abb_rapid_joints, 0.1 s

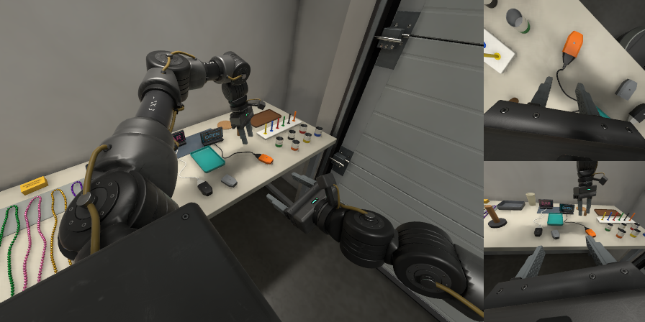R joints 75 -1 -90 106 -18 -26 -115, 393 274 977, 9 95 -31, 96 0 28, 80. L joints 109 63 -121 63 -72 25 -150, 533 604 894, 15 -19 -97, -88 -47 -4, 46. Torso joints 664. Camera 101 67 1368, 45 60 -66, 80 -60 0
T_ROB_R: MoveAbsJ [75.1,-0.7,-90.4,105.9,-17.6,-25.5,-114.7], vmax, fine, tool0;
T_ROB_R: g_MoveTo 80.1;
T_ROB_L: MoveAbsJ [108.8,62.8,-121.0,63.4,-71.8,25.0,-149.9], vmax, fine, tool0;
T_ROB_L: g_MoveTo 45.7;
Set_torso [664.3];

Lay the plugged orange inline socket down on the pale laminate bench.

T_ROB_R: MoveAbsJ [75.2,-0.6,-90.4,106.0,-17.6,-25.6,-114.7], vmax, fine, tool0;
T_ROB_L: MoveAbsJ [110.1,70.3,-118.4,65.1,-70.6,23.9,-145.7], vmax, fine, tool0;
T_ROB_L: g_MoveTo 42.7;
